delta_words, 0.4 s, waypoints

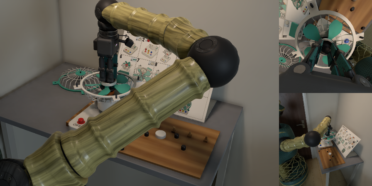R -92 544 1105, 0 100 0, -27 0 -96, 25. Camera 1543, 2 49 87, 100 -4 0

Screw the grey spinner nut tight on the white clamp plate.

R right 0 cw 50 tipright 1 close 9
